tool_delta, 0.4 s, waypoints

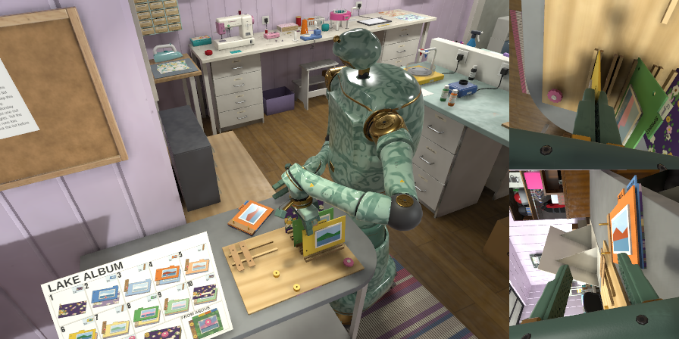R 29 860 1027, -82 13 -56, -1 97 24, 53. L 122 800 750, 18 98 -6, -36 12 93, 2. Base. Camera 936, -4 59 81, 100 7 0

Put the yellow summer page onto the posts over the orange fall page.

R529478483517512456496 L487486405485500501498 B500500500
